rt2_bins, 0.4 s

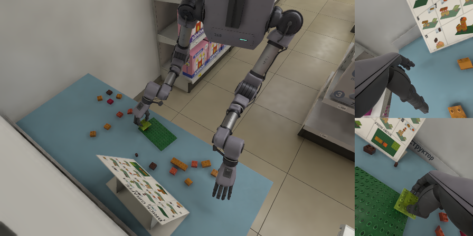R 404 -384 72, 3 -2 -100, 90 -43 4, 26, tips 14 25 124, 22 65 125, 5 66 125, -12 43 56, -28 40 51. L 621 140 103, 0 0 -100, -100 0 0, 96, tips 15 12 123, 26 -105 124, 5 -106 125, -16 -106 122, -40 -102 103. Base. Camera 1046 139 1121, -56 -26 -79, -38 93 -4

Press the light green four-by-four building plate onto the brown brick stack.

0 127 128 124 128 128 128 226 128 127 128 128 128 128 128 128 128 128 128 128 128 128 128 128 128 128 128 128 128 0 128 128 128 128 128 128 128 128 128 128 128 128 128 128 128 128 128 128
